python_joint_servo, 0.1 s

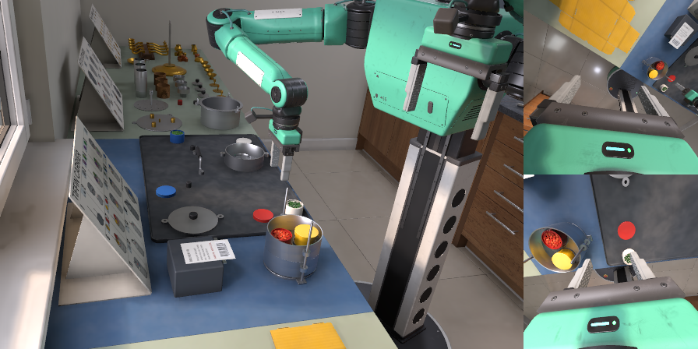R joints 80 43 -103 127 -108 78 106, 411 -147 950, 0 1 -100, -32 -95 -1, 72. L joints 112 59 -87 104 -73 107 -132, 531 332 1287, 0 -1 -100, 0 -100 1, 110. Torso joints 736. Base. Camera 1168 690 1504, -57 -68 -46, -80 60 10
right.servo_j([1.391, 0.754, -1.799, 2.224, -1.893, 1.368, 1.848])
right.gripper.move(0.072)
left.servo_j([1.946, 1.026, -1.520, 1.818, -1.279, 1.872, -2.299])
left.gripper.move(0.110)
torso.move(0.736)
base.move(0.000, 0.000, 0.000)

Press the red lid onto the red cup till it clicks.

right.servo_j([1.339, 0.854, -1.853, 2.223, -1.985, 1.309, 1.777])
left.servo_j([1.946, 1.025, -1.521, 1.817, -1.280, 1.872, -2.300])
